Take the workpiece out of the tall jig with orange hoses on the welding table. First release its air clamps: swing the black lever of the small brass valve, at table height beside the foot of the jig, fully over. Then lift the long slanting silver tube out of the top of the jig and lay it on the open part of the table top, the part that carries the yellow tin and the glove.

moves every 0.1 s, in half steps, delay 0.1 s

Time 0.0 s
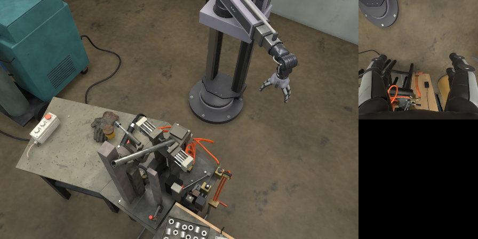C559 R624846501500600500585500447126t518426647i518574647m482574647r482426647e613784524

hold
R491500487497502502500t500506500i500494500m500494500r500506500
R476500468493504507500t500512500i500489500m500489500r500511500
R458498448488506511500t500511500i500489500m500489500r500511500
R447496432484506513500t500509499i500490499m500490499r500510499
R438494421482508517500t500506500i500496500m500496500r500504500
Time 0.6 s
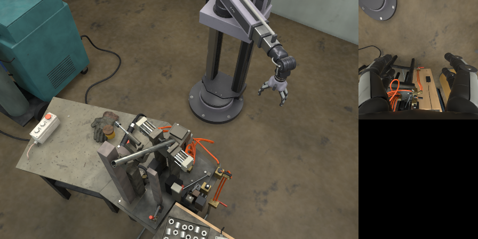C559 R615845491493599492582501443106t518439647i518561647m482561647r482439647e610784519

R436492418481508518500t500505500i500496500m500496500r500504500
R435488413479508519500t500498501i500493501m500493501r500507501
R435484416479510519500t500510502i500475500m500475500r500525500
R435482416479510519500t500501500i500499500m500499500r500501500
R435480416481508518500t500508500i500492500m500492500r500508500
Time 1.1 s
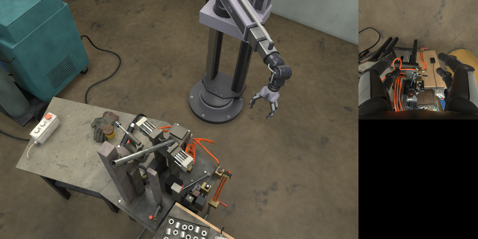C559 R597842467475594476577503436081t518448648i518544648m482544648r482456648e604784506

R436478415481508518500t500497498i500511499m500511499r500489499
R437476417481508518500
R439472418481508518500t500496499
R439470418479508519500
R437468419479508519500i500502500m500502500r500498500
